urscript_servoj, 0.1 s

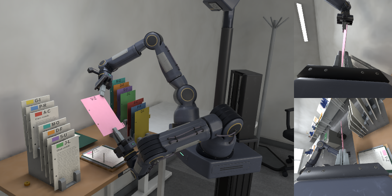R joints 11 26 -23 87 51 83 113, 501 -269 350, 24 83 -50, 44 -55 -71, 0. L joints 10 100 24 89 103 97 -120, 465 -113 210, 44 -56 70, 43 -55 -71, 9. Torso joints 576. Base. Camera 718 1175 746, -29 -92 -27, -95 29 4
servoj([0.1898, 0.4548, -0.3996, 1.5107, 0.8833, 1.4530, 1.9672]) # right
rq_move(255) # right
servoj([0.1721, 1.7478, 0.4245, 1.5600, 1.7933, 1.6963, -2.0983]) # left
rq_move(234) # left
set_torso([0.576])
set_base([0.000, 0.000, 0.0000])

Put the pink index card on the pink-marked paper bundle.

servoj([0.1902, 0.4540, -0.3995, 1.5111, 0.8836, 1.4540, 1.9672]) # right
rq_move(254) # right
rq_move(254) # left
set_base([0.000, 0.000, 0.0001])
